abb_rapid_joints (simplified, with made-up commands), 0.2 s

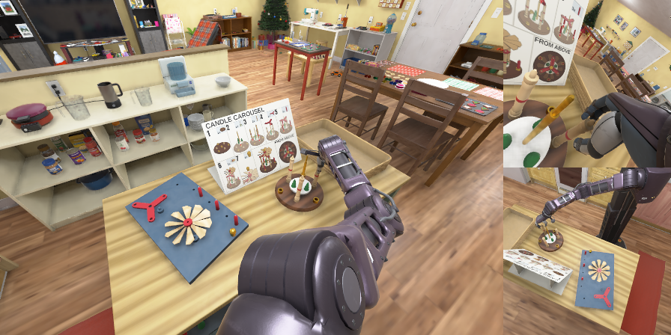R joints -41 46 68 70 33 -61 36, 76 -742 142, 0 -2 -100, 1 -100 2, 28, tips 12 19 104, 20 62 105, 5 59 105, -8 34 51, -18 33 46. Torso joints 826. Base. Head -66 42. Camera 82 -81 693, 30 -68 -67, -92 -40 0
MoveAbsJ [-41.0,45.8,67.9,69.8,32.8,-60.7,35.6], v10, fine, tool0;
g_MoveTo 28.4;
Set_thumb [12.0,19.5,104.1];
Set_index [19.9,61.7,105.1];
Set_middle [4.6,59.3,104.8];
Set_ring [-7.9,33.8,51.0];
Set_little [-17.7,32.9,46.4];
Set_torso [825.7];
Set_base [0.0,0.0,0.0];
Set_head [-66.4,42.2];

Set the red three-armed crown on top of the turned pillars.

MoveAbsJ [-42.0,46.1,69.3,71.0,33.3,-62.3,35.5], v50, fine, tool0;
g_MoveTo 30.5;
Set_thumb [12.1,18.1,104.1];
Set_index [19.9,60.4,105.1];
Set_middle [4.6,60.6,104.7];
Set_ring [-7.9,33.8,52.0];
Set_little [-17.5,32.4,47.6];
Set_base [0.1,0.1,0.0];
